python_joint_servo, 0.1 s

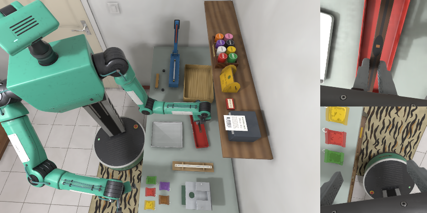R joints 50 3 -66 75 46 -96 61, 570 74 195, 0 0 -100, 0 -100 0, 110. L joints 9 12 58 91 -2 -105 105, 326 667 115, 1 -1 -100, 27 96 0, 15. Torso joints 867. Base. Camera 678 285 1229, -45 13 -88, 35 94 -4
right.servo_j([0.870, 0.046, -1.152, 1.304, 0.799, -1.670, 1.061])
right.gripper.move(0.110)
left.servo_j([0.161, 0.207, 1.010, 1.581, -0.026, -1.837, 1.836])
left.gripper.move(0.015)
torso.move(0.867)
base.move(0.000, 0.000, 0.000)

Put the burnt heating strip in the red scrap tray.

right.servo_j([0.870, 0.046, -1.152, 1.305, 0.799, -1.671, 1.061])
left.servo_j([0.241, 0.212, 0.960, 1.449, -0.077, -1.742, 1.896])
left.gripper.move(0.011)
